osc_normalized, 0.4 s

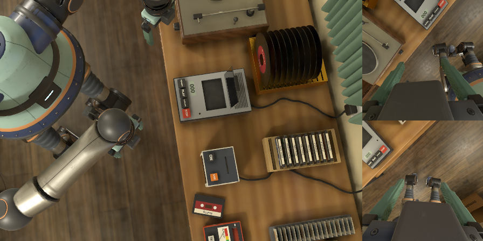R 410 29 301, 0 0 -100, 0 -100 0, 80. L 298 319 322, 0 0 -100, 0 -100 0, 80. Camera 604 -7 1331, -11 15 -98, 81 59 0

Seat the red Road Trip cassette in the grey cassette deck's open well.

[-0.001, 0.001, -0.167, 0.000, 0.000, 0.000, -1.00, -0.001, 0.000, -0.167, 0.000, 0.000, 0.000, -1.00]
